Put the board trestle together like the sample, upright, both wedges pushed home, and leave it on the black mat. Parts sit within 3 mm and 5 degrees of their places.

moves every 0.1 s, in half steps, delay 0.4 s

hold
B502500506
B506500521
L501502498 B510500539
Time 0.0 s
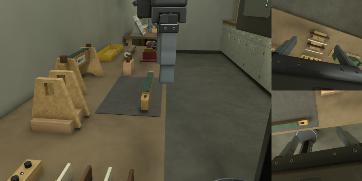C521 R518535565500600500506500600110e568448597 L508529343500600500494500400110e567437339

R494500493 L499504493 B513501548
B513501546
B509500532
hold
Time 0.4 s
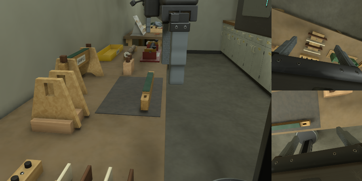C521 R511535558500600500500500600110e558448592 L514529336500600500500500400110e573437335

R508500512 L503492512
hold
hold
hold
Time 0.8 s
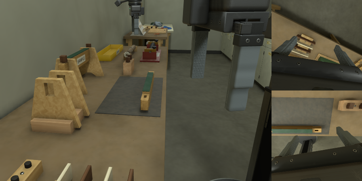C521 R497535543501600501490499600110e541448582 L523530321500600501510501400110e583437328

hold
hold
hold
hold
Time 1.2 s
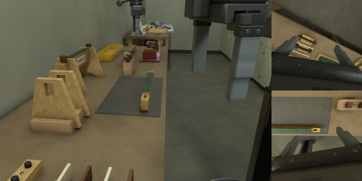C521 R498535545500600500491500600110e542448583 L523529324500600500509500400110e582437329

hold
R500500500
hold
L500500496
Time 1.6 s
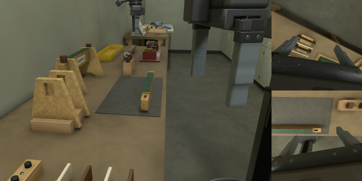C521 R498535544500600500491500600110e542448583 L523529323500600500509500400110e582437329

L505496494
L510492487501500503500
L514490480500500504500
L516488470501500507500
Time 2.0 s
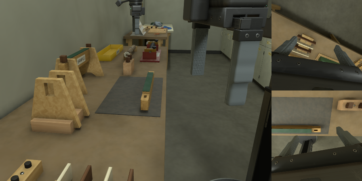C521 R498535544500600500491500600110e542448583 L523529323500600500509500400110e582437329

L521488464501502507500
L526488459501502507500
L531488457503502508500
L534488456504502511500
